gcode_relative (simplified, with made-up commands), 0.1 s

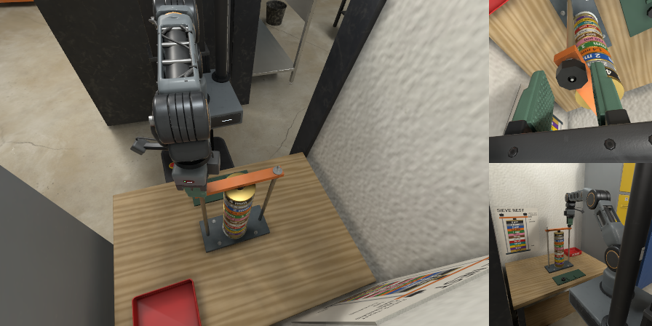R 601 -70 377, 0 3 -100, -94 34 1, 39. Base. Camera 852 -88 807, -52 25 -82, 33 94 8

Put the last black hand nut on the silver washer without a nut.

G91 G1 X-3.3 Y3.2 Z4.6 A-0.2 B0.1 C2.1 S39.1
